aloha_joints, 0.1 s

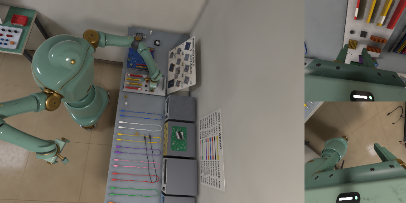R joints 38 143 -29 124 159 -85 25, 300 -458 276, 0 0 -100, 0 -100 0, 110. L joints 89 37 -74 83 118 -118 -77, 587 229 82, -1 1 -100, -33 94 1, 42. Torso joints 230. Base. Camera 647 -355 1371, 0 34 -94, 91 40 14
[1.549, 0.643, -1.298, 1.443, 2.056, -2.061, -1.347, 0.38, 0.664, 2.504, -0.511, 2.166, 2.771, -1.479, 0.438, 1.00, 0.230, 0.000, 0.000, 0.000]

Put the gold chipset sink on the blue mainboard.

[1.524, 0.603, -1.286, 1.383, 1.995, -2.026, -1.385, 0.40, 0.665, 2.505, -0.511, 2.167, 2.773, -1.480, 0.438, 1.00, 0.230, 0.000, 0.000, 0.000]
